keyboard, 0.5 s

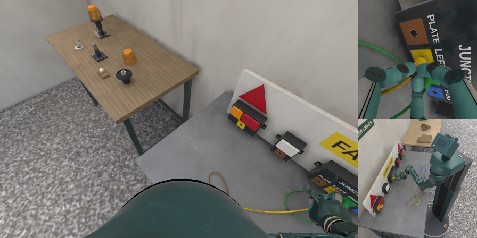R 544 635 109, 70 50 51, 70 -61 -36, 5, tips 0 -12 152, 7 4 151, -11 7 152. Base. Camera 700, 0 81 59, 100 0 0

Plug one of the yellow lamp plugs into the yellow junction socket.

> d10 r2 w9 x5
